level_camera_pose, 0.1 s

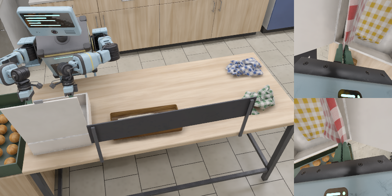R -675 1119 1029, 10 91 -39, 17 -41 -90, 2. L -458 1130 1071, 6 92 -39, -17 40 90, 4. Base. Camera 1386, -2 71 70, 100 3 0
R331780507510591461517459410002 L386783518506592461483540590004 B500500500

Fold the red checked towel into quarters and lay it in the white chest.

R331784502509591459517458411000 L386786513507591460483541590000
